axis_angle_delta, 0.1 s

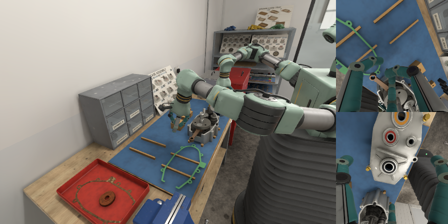R 446 -265 114, 0 0 -100, -89 46 0, 142, tips 0 -94 140, 81 47 139, -82 47 140. L 647 182 154, 29 -10 -95, 90 -31 30, 30, tips 0 -9 128, 26 -15 146, -26 -15 146. Base. Camera 461 789 567, 30 -83 -47, -95 -31 -6

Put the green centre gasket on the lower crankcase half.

right position: 0.0 0.0 0.0; rotation: 0.34 0.49 0.80 0.1; thumb: 0.0 0.0 0.0; index: 0.0 0.0 0.0; middle: 0.0 0.0 0.0
left position: 1.4 3.2 -3.7; rotation: 0.45 -0.89 0.00 0.3; gripper: 3.0; thumb: 0.0 0.0 0.1; index: 0.0 0.0 0.0; middle: 0.0 0.0 0.0
base: 0.0 0.0 0.0
